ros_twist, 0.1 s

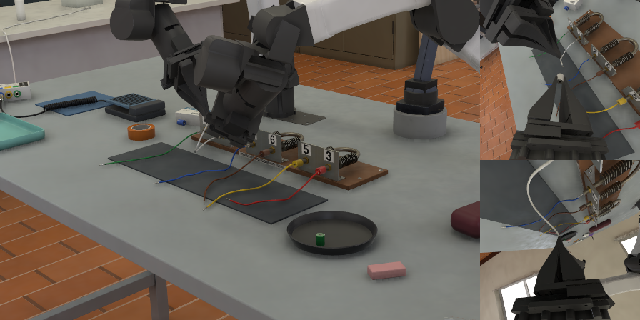R 386 -186 915, 9 71 -70, -89 37 26, 0. L 415 -111 950, -22 -76 -61, -65 58 -49, 11. Camera 1302 758 1293, -68 -65 -33, -68 73 -4

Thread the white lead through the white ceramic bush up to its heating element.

right_twist: {linear: {x: -0.010, y: -0.008, z: -0.004}, angular: {x: -0.06, y: 0.21, z: -0.24}}
right_gripper: {position: 0.000}
left_twist: {linear: {x: -0.013, y: -0.016, z: -0.003}, angular: {x: 0.03, y: 0.02, z: 0.00}}
left_gripper: {position: 0.008}
